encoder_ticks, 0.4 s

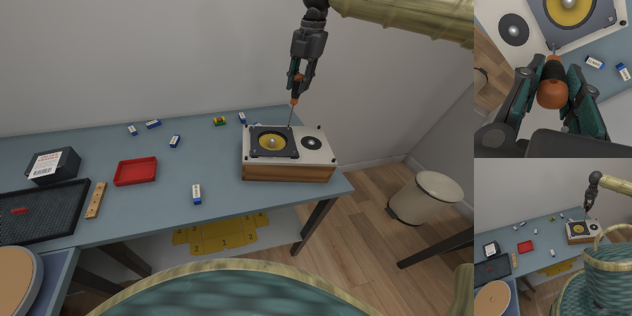R joints 120 40 78 96 -66 -96 -85, 739 -161 297, -1 0 -100, 65 76 0, 30. Torso joints 519. Base. Head 3 46. Camera 130 4 569, 69 4 -72, 6 -100 0
3411,2507,2937,3143,1292,961,1081,30,519,0,0,2048,2086,2571

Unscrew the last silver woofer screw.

3462,2495,2867,3142,1326,999,1622,21,518,0,0,2048,2085,2571
